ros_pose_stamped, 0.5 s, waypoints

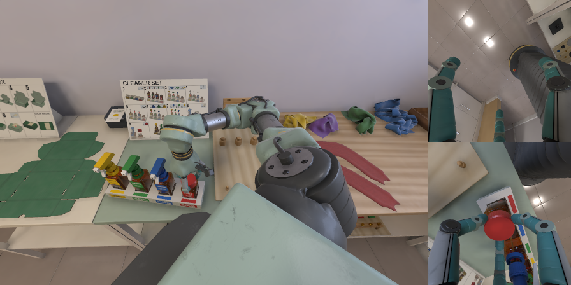R 331 -248 129, 0 0 -100, 38 93 0, 49, tips 0 -32 146, 27 16 146, -28 17 146. L 304 430 348, 0 0 -100, 50 -87 0, 142, tips 0 82 147, 71 -41 147, -71 -41 147. Base. Head -52 47. Camera 73 -61 657, 41 -54 -74, -79 -61 0
right_pose: {position: {x: 0.3310, y: -0.2480, z: 0.1291}, orientation: {x: -0.193, y: -0.981, z: 0.000, w: 0.000}}
right_gripper: {position: 0.0486}
right_thumb: {thumb_x: 0.0000, thumb_y: -0.0324, thumb_z: 0.1460}
right_index: {index_x: 0.0272, index_y: 0.0159, index_z: 0.1463}
right_middle: {middle_x: -0.0284, middle_y: 0.0169, middle_z: 0.1457}
left_pose: {position: {x: 0.3038, y: 0.4299, z: 0.3485}, orientation: {x: 0.966, y: 0.259, z: -0.002, w: 0.000}}
left_gripper: {position: 0.1421}
left_thumb: {thumb_x: 0.0000, thumb_y: 0.0820, thumb_z: 0.1466}
left_index: {index_x: 0.0711, index_y: -0.0410, index_z: 0.1465}
left_middle: {middle_x: -0.0711, middle_y: -0.0410, middle_z: 0.1465}
base: {forward: 0.0000, left: 0.0000, turn_left: 0.000}
head: {pan: -0.909, tilt: 0.826}

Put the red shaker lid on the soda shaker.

right_pose: {position: {x: 0.3309, y: -0.2484, z: 0.1288}, orientation: {x: 0.126, y: -0.992, z: 0.000, w: 0.001}}
right_gripper: {position: 0.0569}
right_thumb: {thumb_x: 0.0000, thumb_y: -0.0371, thumb_z: 0.1462}
right_index: {index_x: 0.0318, index_y: 0.0179, index_z: 0.1466}
right_middle: {middle_x: -0.0327, middle_y: 0.0195, middle_z: 0.1460}
left_pose: {position: {x: 0.3042, y: 0.4296, z: 0.3485}, orientation: {x: 0.966, y: 0.259, z: -0.002, w: 0.000}}
head: {pan: -0.907, tilt: 0.826}
